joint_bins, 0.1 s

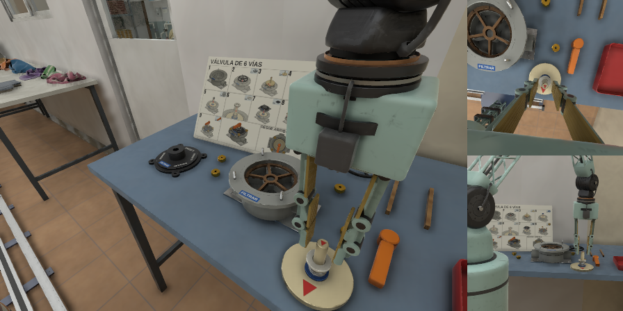R joints 42 38 118 0 24 -42, 528 -446 101, 0 0 -100, 1 -100 0, 40. Torso joints 157. Base. Camera 276 -490 406, 64 55 -54, 62 -78 -6

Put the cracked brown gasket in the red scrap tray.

127 125 126 128 133 129 84 128 128 128 128
